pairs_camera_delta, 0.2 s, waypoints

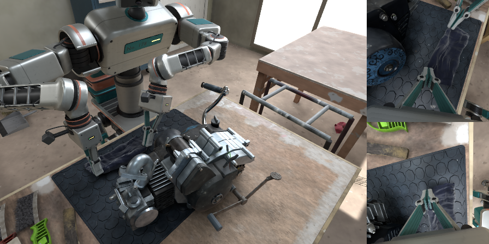R -273 150 758, 7 83 55, -71 -34 61, 1. L -128 70 860, -21 96 21, -85 -28 44, 1. Camera 654, 3 -77 -64

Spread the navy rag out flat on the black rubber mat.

R: position x=+10 y=+9 z=-10 rotation rx=-6.0 ry=+3.9 rz=-4.9 grip=-1 | L: position x=+11 y=+9 z=-10 rotation rx=-3.3 ry=+0.5 rz=-3.2 grip=-1
